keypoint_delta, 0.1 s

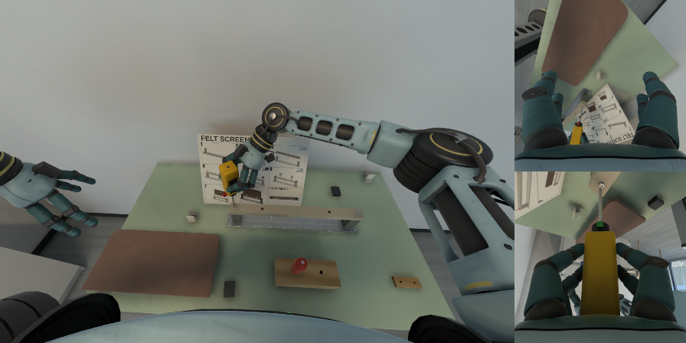R -76 412 291, -59 74 -33, 50 1 -86, 35, tips 18 -26 131, 19 26 131, -19 27 131, -19 -25 131. L -414 366 194, 15 98 10, -54 0 84, 112, tips 19 66 131, 19 -66 131, -19 -66 131, -19 66 131. Base. Camera 677, 0 78 63, 100 0 0

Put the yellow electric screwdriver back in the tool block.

R508476495508501482496501509t500524491i500464483m500464484r500535484 L500499497501500501501501501 B500500500
